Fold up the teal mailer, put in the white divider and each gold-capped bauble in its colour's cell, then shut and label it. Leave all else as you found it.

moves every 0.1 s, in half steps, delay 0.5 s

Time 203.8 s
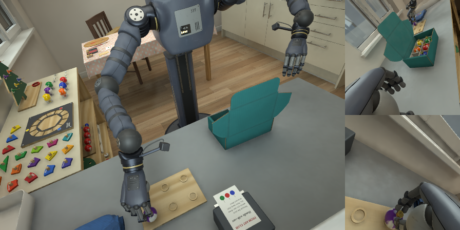C540 R454645313500599488506488401011t515531624i524556626m506559626r490540566l479539560e415593414 L607625446491598485548517586050t515486624i522420625m504421625r487420621l472418609e632555547

Rt501509498i499495499m500496499l501500497
R501496498t501509498m500496499r500500497l501500498
R501478498t501510498i498494498m500495498r500500497l501501498
R500452500t501511497i498493497r500500497l500500498
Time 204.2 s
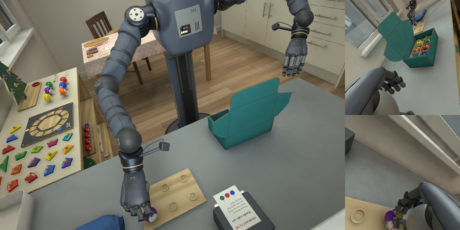C540 R454645313500599488506488401009t515532624i524555625m506557625r490540565l479539559e415593414 L607625446491598485548517586050t515486624i522420625m504421625r487420621l472418609e632555547

R501420506t501512496m500494497r500500497l500500498
R508402517t501513496l500500498
R530412552498496499500r500501498l500501498
R554442592497492498500
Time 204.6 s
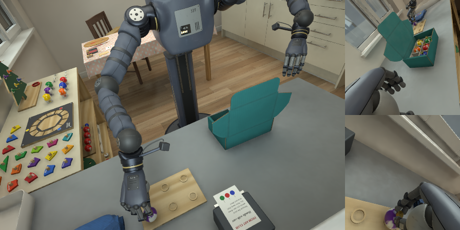C540 R454644313500599488506488401008t515533624i524554626m506557625r490540562l479540556e415593414 L606625446491598485548517586050t515486624i522420625m504421625r487420621l472418609e632555547

R570474622494488498500e449500536
R575494635494488498500t502513496r499501498l500501498e457504536
R579504640496488499500e470512530
R581506641497488498500e487518523
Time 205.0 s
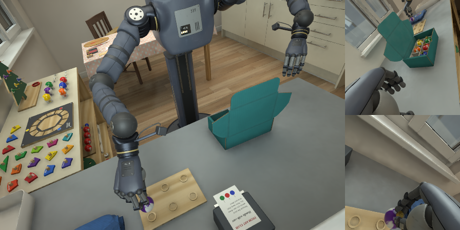C540 R457626318500599487507487401007t514533624i523553625m507557625r490540559l479540553e409588415 L607625446491599485548517586050t515486624i522420625m504421625r487420621l472418609e632555547

R584504641497486498500r500502499e500526517
R586504637497486498500e519534508
R598504626494488498500e548548494
R609504610496490499500
